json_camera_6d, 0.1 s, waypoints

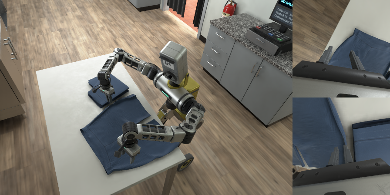R -259 23 1454, 10 78 62, -73 -37 58, 16. L -92 294 1016, -11 73 67, -70 -54 47, 55. Base. Camera 1937, 3 -70 -72
{"right": {"position": [-0.259, 0.023, 1.454], "rotation": [-0.678, 0.510, -0.530, -0.729, -0.372, 0.576], "gripper": 0.016}, "left": {"position": [-0.092, 0.294, 1.016], "rotation": [-0.707, 0.421, -0.569, -0.699, -0.536, 0.472], "gripper": 0.055}, "base": [0.000, 0.000, 0.000]}

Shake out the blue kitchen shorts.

{"right": {"position": [-0.261, 0.028, 1.448], "rotation": [-0.693, 0.508, -0.512, -0.714, -0.383, 0.587], "gripper": 0.050}, "left": {"position": [-0.092, 0.294, 1.017], "rotation": [-0.700, 0.426, -0.574, -0.706, -0.531, 0.468], "gripper": 0.055}, "base": [0.000, 0.000, 0.000]}
